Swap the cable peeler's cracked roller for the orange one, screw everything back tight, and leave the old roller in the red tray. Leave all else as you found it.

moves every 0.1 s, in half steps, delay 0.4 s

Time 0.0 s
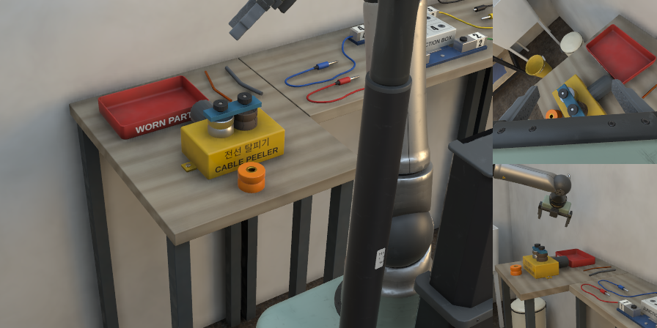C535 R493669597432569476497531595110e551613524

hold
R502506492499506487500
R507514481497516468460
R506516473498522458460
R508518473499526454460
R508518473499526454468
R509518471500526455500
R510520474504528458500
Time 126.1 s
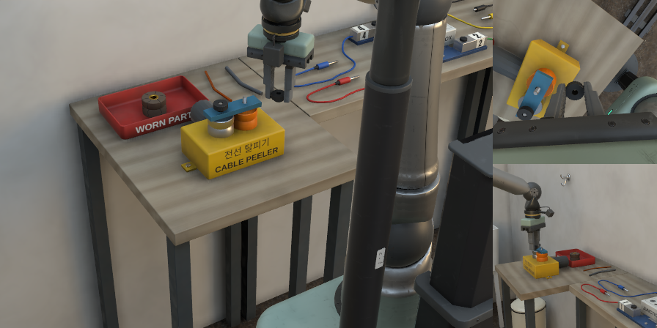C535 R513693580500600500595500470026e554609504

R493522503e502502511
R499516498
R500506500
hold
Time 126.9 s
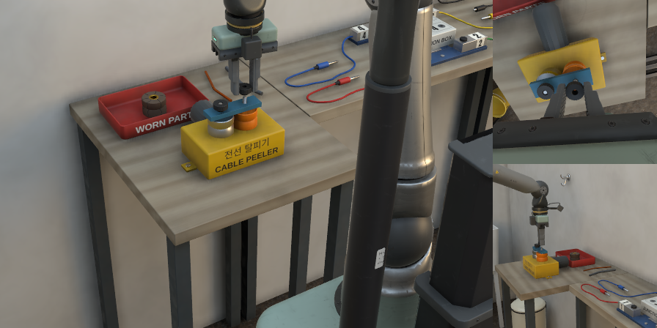C535 R499694584500600500593500536026e552610515

R500522500502500500500
hold
R500504500
hold
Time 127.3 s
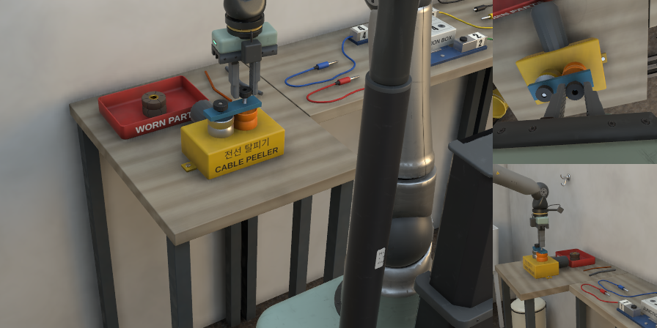C535 R499696584500600499593500536026e551610515

hold
R500504500500546500500
R500504500500592500500
R500504500500608500500
R500504500500610500500
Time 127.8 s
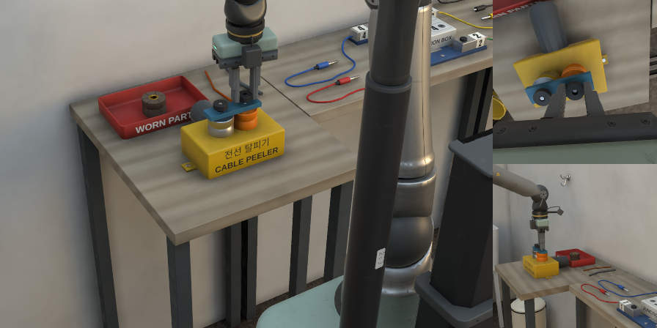C535 R499698584500600500593500536026e551611516

R500504500500610500500
R500504500500612500500
R500504500500612500500
R498504500500612500500
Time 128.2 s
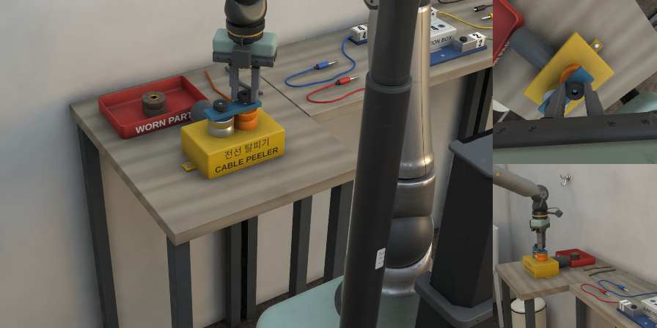C535 R499698584500600500593500462026e551611515

R498504500500610500500
R500504500500610500500
R500504500500610500500
R500504500500612500500
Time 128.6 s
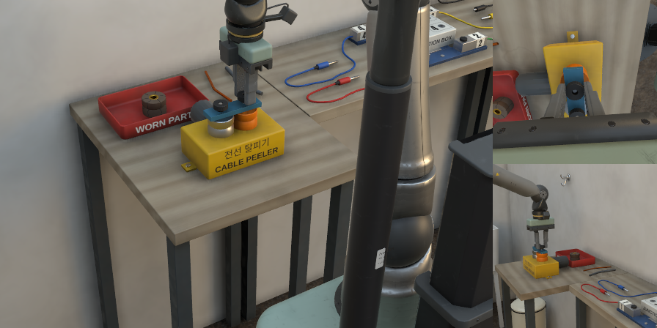C535 R499698584500600500534500406026e550610515

R500504502500612500500
R500504502500612500500
R500504502500612500500
R500504502500610500500
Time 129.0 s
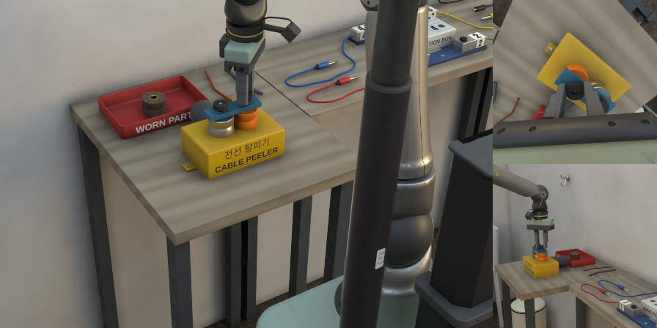C535 R499698584500600500463500407026e550610515

R500504502500610500500
R500504502500612500500
R500504502500612500500
R500504502500612500500
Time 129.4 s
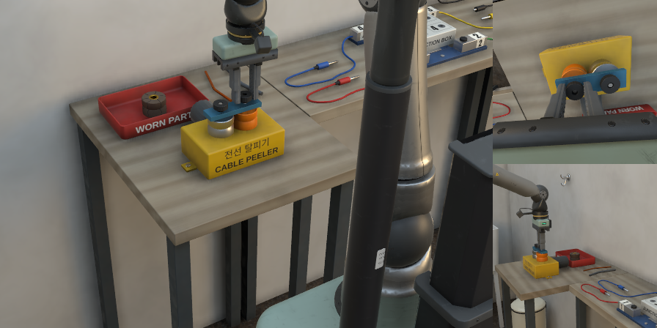C535 R499698584500600500406500466026e549610514

R500504502500610500500
R500504502500610500500
R500504500500612500500
R500504500500612500500
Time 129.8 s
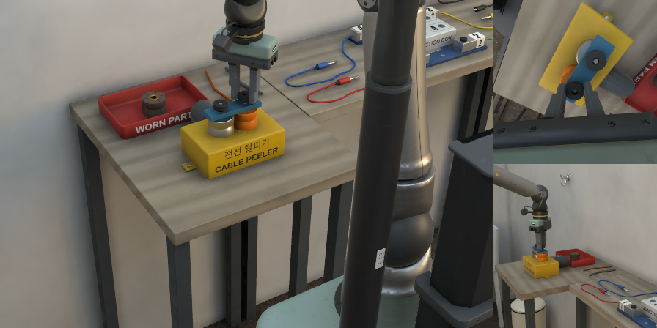C535 R499698584500600500412500547026e549610514

R500504500500610500500
R500504500500610500500
R500504500500612500500
R500504500500604500500
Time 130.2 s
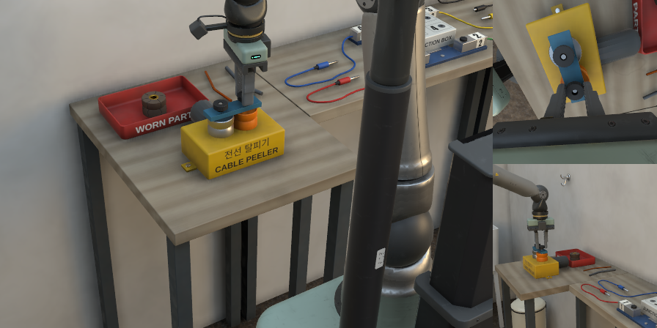C535 R499698584500600500476500597026e548610514

R500504500500564500500
R500504500500524500500
hold
hold
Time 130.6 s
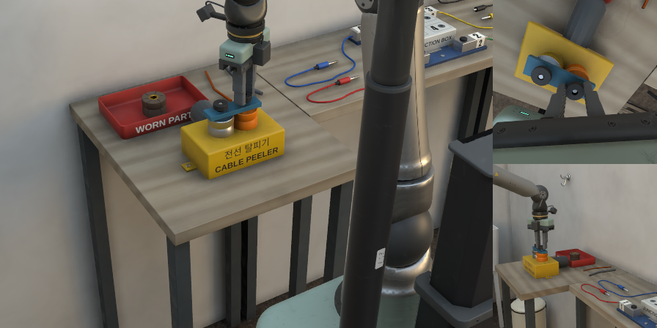C535 R499698584500600500555500583026e548610513

R500504500500500500512
hold
hold
hold
